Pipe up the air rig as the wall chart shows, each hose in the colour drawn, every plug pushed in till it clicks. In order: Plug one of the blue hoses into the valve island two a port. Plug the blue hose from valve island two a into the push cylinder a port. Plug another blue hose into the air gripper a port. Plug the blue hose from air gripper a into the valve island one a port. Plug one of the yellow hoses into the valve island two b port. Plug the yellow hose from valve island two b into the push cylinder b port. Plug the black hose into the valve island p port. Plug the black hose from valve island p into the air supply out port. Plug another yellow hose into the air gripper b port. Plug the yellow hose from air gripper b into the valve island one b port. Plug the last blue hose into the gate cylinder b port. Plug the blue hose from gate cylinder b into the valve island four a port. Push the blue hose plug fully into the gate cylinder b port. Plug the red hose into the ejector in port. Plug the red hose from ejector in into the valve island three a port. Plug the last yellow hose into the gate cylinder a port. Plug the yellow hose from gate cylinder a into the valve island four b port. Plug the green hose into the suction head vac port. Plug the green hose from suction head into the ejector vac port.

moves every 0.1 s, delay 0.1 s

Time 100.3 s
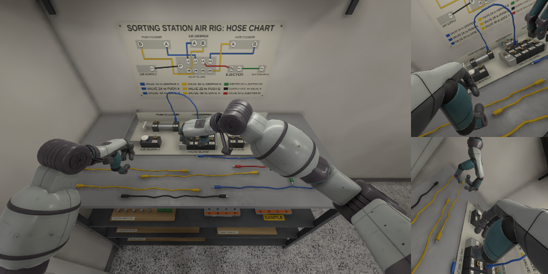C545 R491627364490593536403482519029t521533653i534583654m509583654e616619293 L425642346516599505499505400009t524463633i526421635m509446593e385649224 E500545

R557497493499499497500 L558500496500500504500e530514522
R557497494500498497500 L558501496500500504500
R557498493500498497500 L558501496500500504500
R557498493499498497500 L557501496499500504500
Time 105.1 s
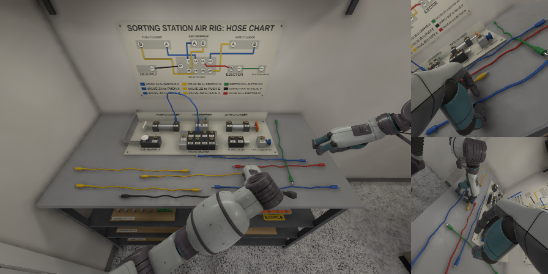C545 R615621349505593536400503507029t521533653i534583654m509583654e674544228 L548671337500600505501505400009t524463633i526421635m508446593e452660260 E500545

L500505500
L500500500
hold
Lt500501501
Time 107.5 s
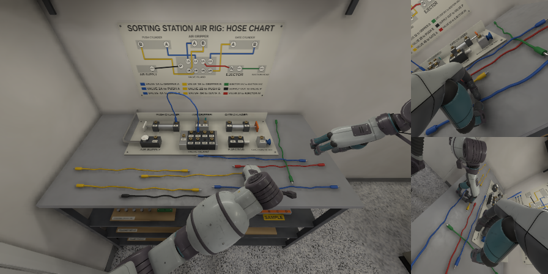C545 R615621349505593536400503507045t521526653i534590654m509591654e674544228 L548671337500600505501505400000t524457633i527430635m509446593e452660260 E500545

Lt500496500i500504500
Lt500496500i500504500
Li500504500
Lt500501500i500500501
Lt502492496i502508496m500500498
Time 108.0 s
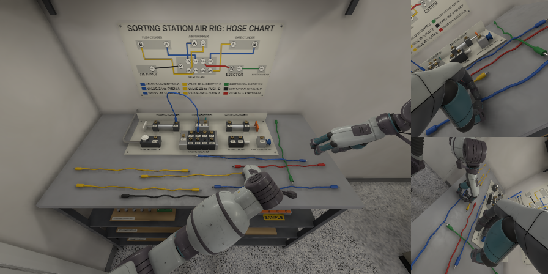C545 R615621349505593536400503507045t521526653i534590654m509591654e674544228 L548671337500600505501505400000t524454634i528434636m509446593e452660260 E500545

Lt503483490i504516490m500501496
Lt504477486i505521485
Lm500500496
Li505520486m500500496
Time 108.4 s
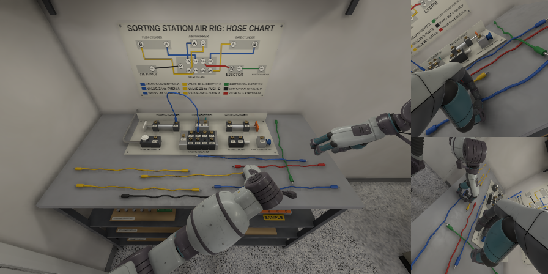C545 R615621349505593536400503507045t521526653i534590654m509591654e674544228 L548671337500600505501505400000t524453633i528435635m509447590e452660260 E500545

L499495500m500500496
L498480500m500500496
L496467502500500498500m500500496
L492462502499500495500t504477486m500500496e501496509
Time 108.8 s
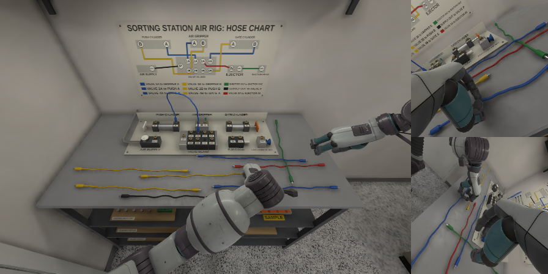C545 R615621349505593536400502507045t521526653i534590654m509591654e674544228 L548666337500600505501505400000t524453633i528435635m509446585e453660260 E500545

L488466503498500491500m500500496e494499504
L485469504497501486500e490502496
L483470504495501482500i505521486m500499498e488504491
L481467505495501481500m500498498e478499500
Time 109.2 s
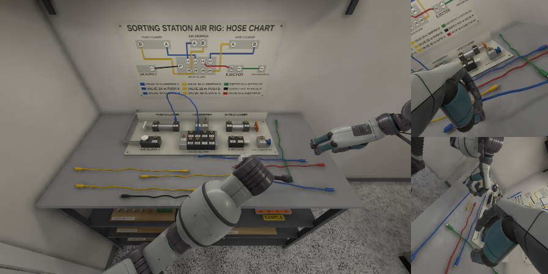C545 R615621349505593536400502507045t521526653i534590654m509591654e674544228 L544652338516599502501502400000t524453633i528435635m509446580e451659262 E500545

L480465506496501481500e465493513
L479465506496500481500t504476486i505521485e456489520
L480466506495501480500e453488520
L480465506495501480500e452485518
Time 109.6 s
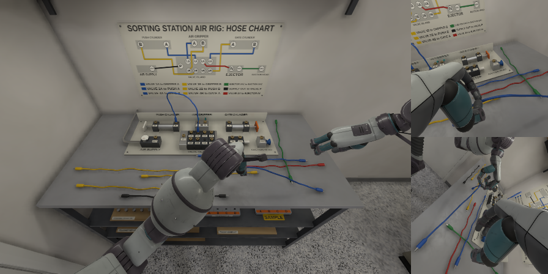C545 R615621349505593536400502507045t521525653i534590654m509591654e674544228 L537637340542591496500496400000t524453634i528435636m509444578e438658265 E500545

L480464506495501481500t504476485e459487511
L480464505495501481500i505522484e472494499
L481466505495501480500e484501490
L481467505495501480500
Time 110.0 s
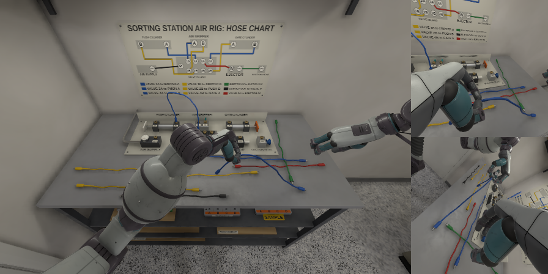C545 R615621349505593536400502507045t521525653i534590654m509591654e674544228 L530622342565576490496490401000t524453634i528435636m509444578e423653270 E500545

R492502502 L481468506495501480500
R478505505 L480471505495501481500
R463511507 L474474505496500483500
R454513509 L465472505497500487500
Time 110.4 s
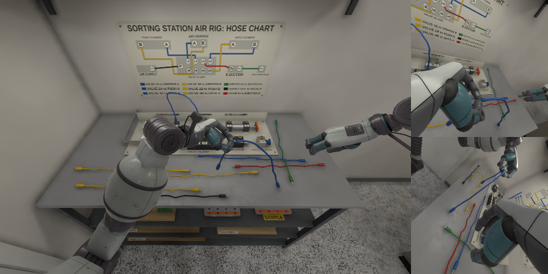C545 R610622350505593536400502507045t521525653i534590654m509591654e674548230 L522608344582555485491485401000t524453634i528435636m509444578e419654265 E500545

R449513510 L457471505498500490500
R447513510 L452473505498501491500
R446515510 L450478507498501491500
R446514510 L450481510498501491500e479495492
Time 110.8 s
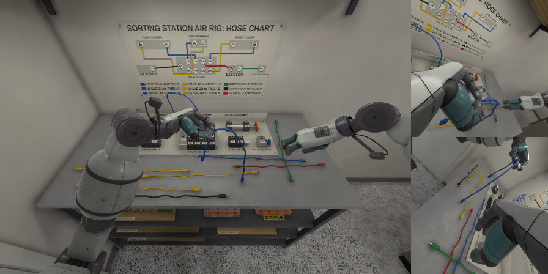C545 R589628354505593536400502507045t521525653i534590654m509591654e671568239 L505596345589542483489484402000t524453634i528435636m509444578e410653261 E500545

R446514511501500500500 L457493519498501493500
R447514511e479539532 L468509532499500496500
R449515510e478535531 L480521540
R454513509 L488526540
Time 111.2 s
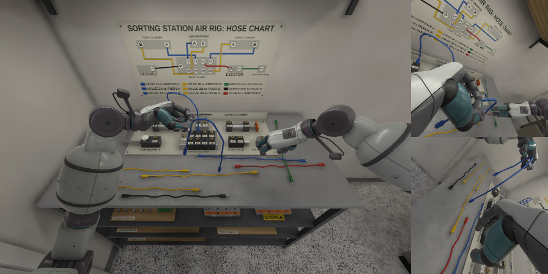C545 R567634359505593536400503508045t521525653i534590654m509591654e663587253 L489595355592534482487483402000t524453634i528435636m509444578e403651260 E500545

R460512507500500501500 L493525534
R467508506 L495520526
R478505503 L497513517
R490502501
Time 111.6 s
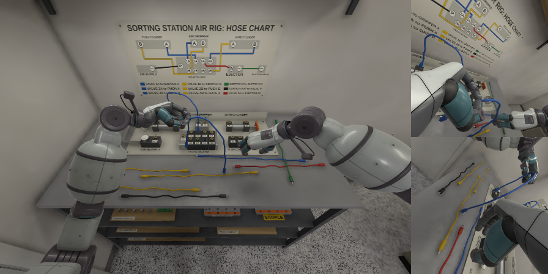C545 R551638361505593536400502508045t521525653i534590654m509591654e654598263 L485604368592534482487483402000t523453634i528435636m509444578e404650262 E500545

hold
L501500499
hold
hold
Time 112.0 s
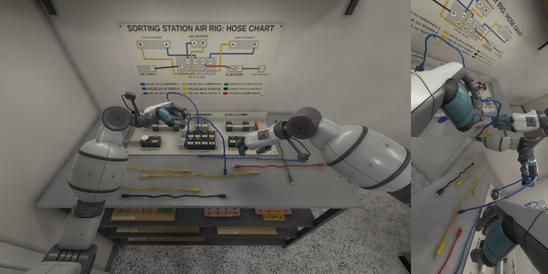C545 R550638362505593536400502508045t521525653i534590654m509591654e652600265 L485604369592534482487483402000t523453634i528435636m509444578e404650263 E500545

hold
hold
hold
hold
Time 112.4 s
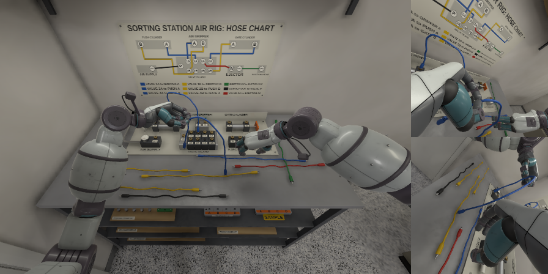C545 R550638362504593536400502508045t521525653i534590654m509591654e652600264 L485605369592534482487483402000t523453634i528435636m509444578e404650263 E500545

hold
hold
hold
hold
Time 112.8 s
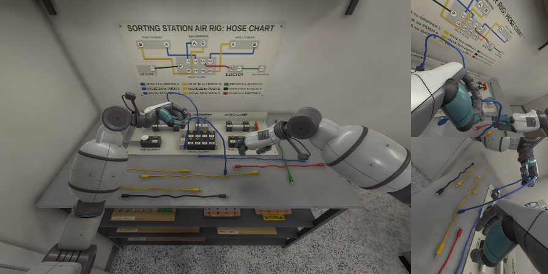C545 R550638362504593536400502508045t521525653i534590654m509591654e652600264 L485604369592534482487483402000t523453634i528435636m509444578e404650263 E500545

hold
hold
hold
hold
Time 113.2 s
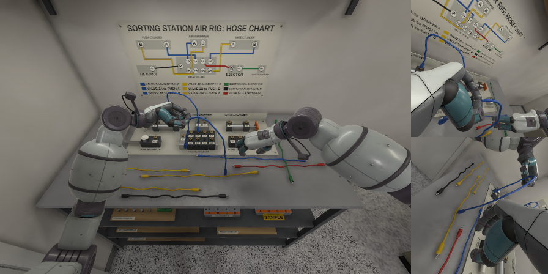C545 R550638362504593536400502508045t521525653i534590654m509591654e652600264 L485604369592534482487483402000t523453634i528435636m509444578e404650263 E500545

hold
hold
hold
R495502489501500501500
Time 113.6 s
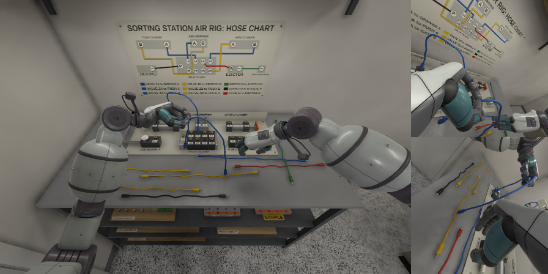C545 R550638362504593536400502508045t521525653i534590654m509591654e652600264 L485604369592534482487483402000t523453634i528435636m509444578e404650263 E500545

R490504476502499502500
R486506466503498503500
R484505463503498504500
R483506462502498504500
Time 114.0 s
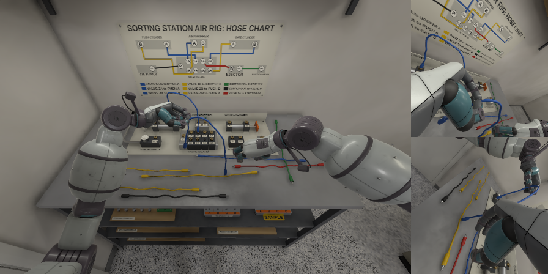C545 R545640352501592539400499506045t521525653i534590654m509591654e654600259 L485604369592534482487483402000t523453634i528435636m509444578e404650263 E500545

R482507464502498504500
R477509470502499503500
R472512477502499503500
R467515490
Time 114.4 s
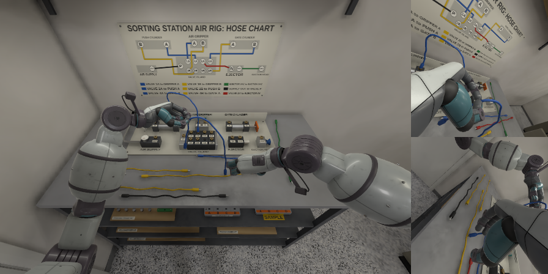C545 R537643338496591542400494504045t521525653i534590654m509591654e657601252 L485604369592534482487483402000t523453634i528435636m509444578e404650263 E500545

R466518503
R473521516
R483524524
R494523527
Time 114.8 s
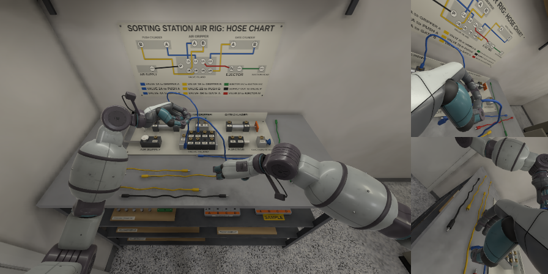C545 R525651340495590543400493504045t521525653i534591654m509591654e648613256 L485605369592534482487483402000t523453634i528435636m509444578e404650263 E500545

R500520524
R502516519
R501512514
R501506508
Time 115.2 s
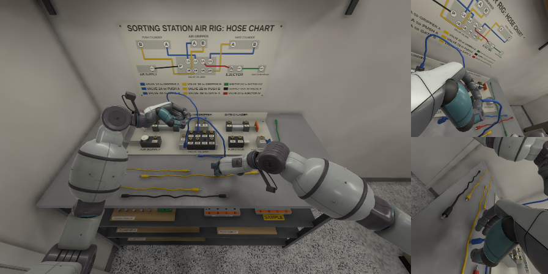C545 R524659350495590542400493504045t521525653i534590654m509591654e642617260 L485604369592534482487483402000t523453634i528435636m509444578e404650263 E500545

hold
R500500500
hold
L500500500
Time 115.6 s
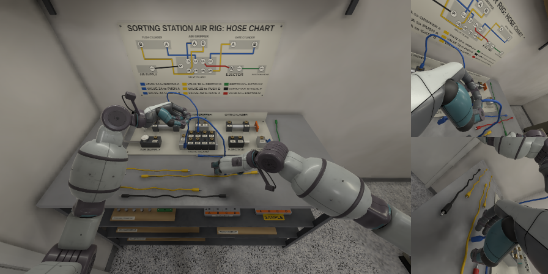C545 R524660351495590543400492504045t521525653i534590654m509591654e642618261 L485604369592534482487483402000t523453634i528435636m509444578e404650263 E500545

hold
hold
hold
hold
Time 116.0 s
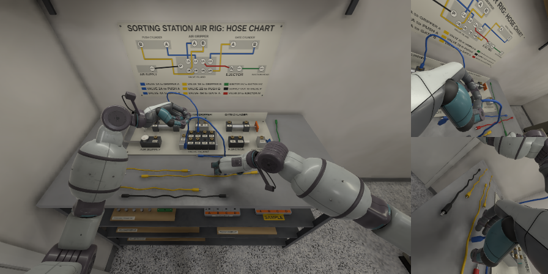C545 R524660351495590543400492504045t521525653i534590654m509591654e642618261 L485605369592534482487483402000t523453634i528435636m509444578e404650263 E500545

hold
hold
R500500500500499497500t500504500i500498500m500498500
R500500501501499494500t500506500i500496500m500496500
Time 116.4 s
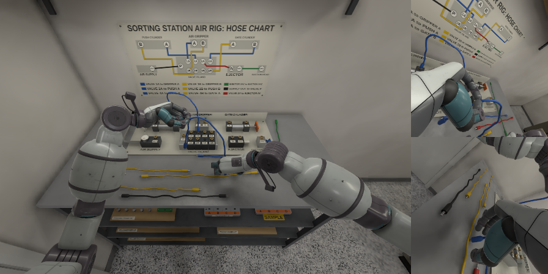C545 R524660351495590543400493504045t521525653i534590654m509591654e642618261 L485604369592534482487483402000t523453634i528435636m509444578e404650263 E500545

R499499501501499495500
Rt500504500i500496500m500496500
Rt500503500i500496500m500496500
Rt500503500i500496500m500496500
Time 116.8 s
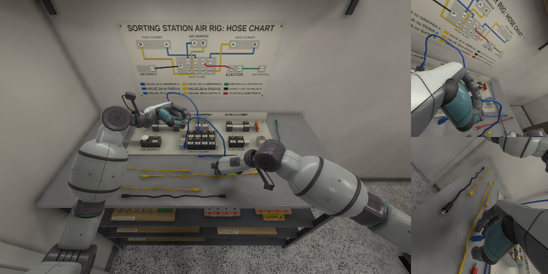C545 R524660351499590544400498502034t521532653i534586654m509586654e641618263 L485605369592534482487483402000t523453634i528435636m509444578e404650263 E500545

Rt500503500i500496500m500496500
Rt500504500i500496500m500496500
Ri500496500m500496500
Rt500504500i500496500m500496500
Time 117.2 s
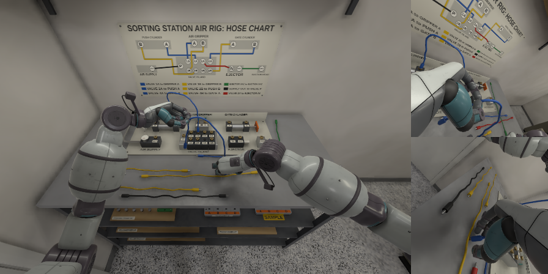C545 R524660351499590544400498502025t521535653i534581654m509581654e641618263 L485604369592534482487483402000t523453634i528435636m509444578e404650263 E500545

Rt500504500i500496500m500496500
Rt500504500i500496500m500496500
Rt500504500i500496500m500496500
Rt500504500i500496500m500496500
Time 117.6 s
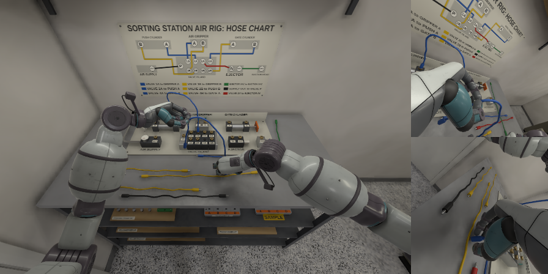C545 R524660351499590543400498502016t522540653i534576654m509576654e641618263 L485604369592534482487483402000t523453634i528435636m509444578e404650263 E500545

Rt500504500i500496500m500496500
Rt500504500i500495500m500496500
Rt500504500i500495500m500496500
Rt500499500i500499500m500495500
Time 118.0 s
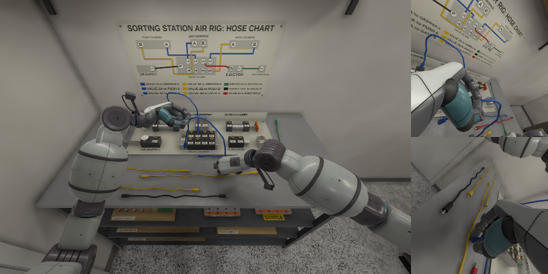C545 R524660351499590544400498502008t522543653i534571655m509572654e641618263 L485604369592534482487483402000t523453634i528435636m509444578e404650263 E500545

Rt501508497i499497498m500497498
Rt502517494i498493497m500494496
Rt502521493i498492497m500494496
Rt501515495i499493498m500494497
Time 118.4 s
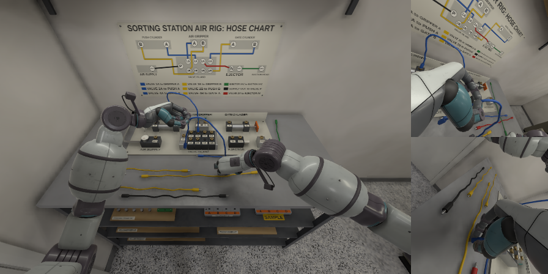C545 R524660351499590543400498502004t522546653i533570654m509570654e641618263 L485605369592534482487483402000t523453634i528435636m509444578e404650263 E500545

hold
hold
R500498501
R500487504
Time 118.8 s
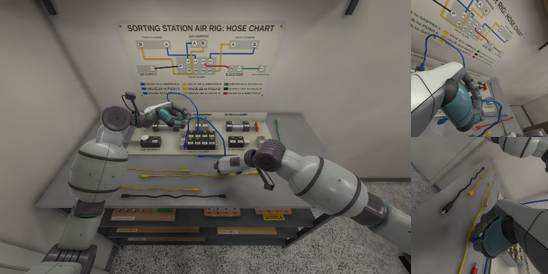C545 R524660351499590543400498502004t522546652i534570654m509571654e641618263 L485604369592534482487483402000t523453634i528435636m509444578e404650263 E500545

R500473508
R499460512t501515495i498492497m499493497
R498456515 L498500502500501499500
R496458525499500501500t501516495m499492497 L489501511503503497500
